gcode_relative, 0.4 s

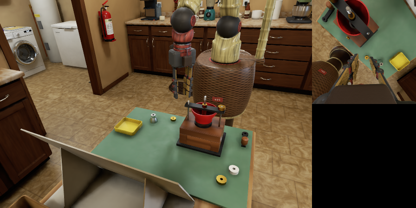R 555 -119 1015, 0 0 -100, 70 -71 0, 37. Camera 1267 78 1399, -79 -35 -51, -38 93 -5

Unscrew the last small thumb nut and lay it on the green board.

G91 G1 X24.6 Y53.9 Z49.2 A0.0 B-0.1 C-15.8 S37.0
